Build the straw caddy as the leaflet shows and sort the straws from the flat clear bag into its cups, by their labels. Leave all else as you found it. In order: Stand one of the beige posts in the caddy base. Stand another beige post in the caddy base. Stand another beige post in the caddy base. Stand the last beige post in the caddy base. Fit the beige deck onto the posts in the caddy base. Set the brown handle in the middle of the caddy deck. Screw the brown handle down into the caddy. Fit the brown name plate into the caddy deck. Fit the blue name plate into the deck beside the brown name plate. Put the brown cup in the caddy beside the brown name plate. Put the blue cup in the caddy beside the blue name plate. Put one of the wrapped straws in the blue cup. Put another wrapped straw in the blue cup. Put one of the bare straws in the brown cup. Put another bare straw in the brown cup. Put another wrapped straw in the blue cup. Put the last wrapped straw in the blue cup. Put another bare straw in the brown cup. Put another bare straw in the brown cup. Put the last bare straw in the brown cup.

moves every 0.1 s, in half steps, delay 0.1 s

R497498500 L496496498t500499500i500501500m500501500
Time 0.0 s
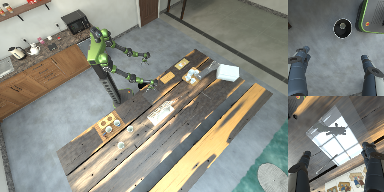C562 R500923495500600500599500514126t500425646i512574647m488574647e435838499 L473935645500600500401500486126t500575645i512426647m488426647e417839627

R507494492501506494500 L499498486502496499500t500491500i500509500m500509500
R525488484503516488500 L507500465503492498500t500488500i500512500m500512500
R554476465508534474500 L514502428508484497500t500489500i500511500m500511500
R583460444513552463500 L523502386511474495500t500489500i500511500m500511500
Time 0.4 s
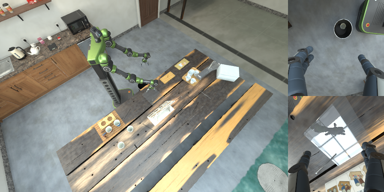C562 R501923495502600500599498511126t500425646i512574647m488574647e435838498 L474935644500600501401500485116t500567646i512434647m488434647e417839626

R602440423519566454500 L526498352512466493500t500489500i500511500m500511500
R608422411522574452500 L523492335514462492500t500489500i500511500m500511500
R598404406527576456500 L518484328514462492500t500489500i500511500m500511500
R586390407530574460500 L511478329512462493500t500489500i500511500m500511500
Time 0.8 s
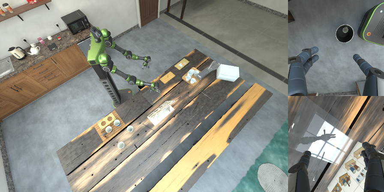C562 R517915484525597504595477478126t500425646i512574647m488574647e436837490 L478935624503600508405505469089t500554646i512448647m488448647e415842616

R569374412533570464500 L508468331511462495500t500489500i500511500m500511500
R556364417535566467500 L502462333509464496500t500489500i500511500m500511500
R544356421536562471500 L497454334506466498500t500489500i500512500m500512500
R532350425537558476500 L490448337504470499500t500488500i500512500m500512500
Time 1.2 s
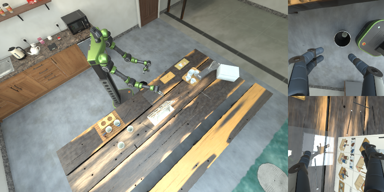C562 R531894468548587506568467435126t500425646i512574647m488574647e433837481 L480930593503598517415512449059t500539646i512462647m488462647e412845604

R523346426535554477500 L484440339503472500500t500488500i500512500m500512500
R514344428535550480500 L479434342501474502500t500496499i500503499m500503499
R506344431533548481500 L474430343498476501500t500488497i500509498m500509498
R500342433531544482500 L469426346498478501500t500497499i500502499m500502499
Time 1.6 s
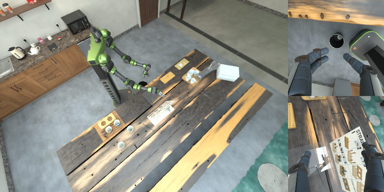C562 R536869456560580505541475412126t500425646i512574647m488574647e431836473 L478921567500598520424513436037t500527645i512473646m488473646e410844593

R494342435531540485500 L466422352498480501500t500490497i500508498m500508498
R490340435529536486500 L463418354498482501500t500501501i500501501m500501501
R484340437529532486500 L460414358496486501500t500495499i500504500m500504500
R480340438528528487500 L456412359494488502500t500488496i500509498m500509498
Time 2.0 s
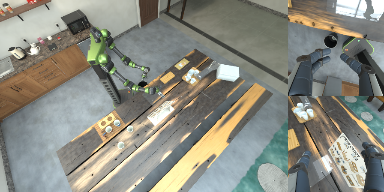C562 R535847446567574504520487403126t500425646i512574647m488574647e430834466 L473910545498598520431512429024t500520644i512479645m488479645e409843584

R475340442525524487500 L452408364493490500500t500503502i500499501m500499501
R470338442522522489500 L448404367493490500500
R465338446522522489500 L444400370493492500500t500509503
R462338448520520490500 L442398374493494500500
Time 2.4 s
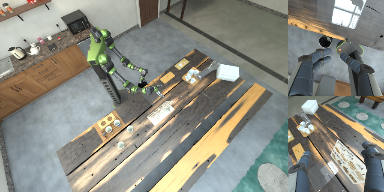C562 R532818434573568504503502400126t500425646i512574647m488574647e431828458 L465894520496599516436510424025t500521645i512479646m488479646e407840575

R459340448520520490500 L439398376492496499500
R458340449519520489500 L437396377489498498500
R453340450519522489500 L436394378488498497500
R452340451519524489500 L435392381488498497500
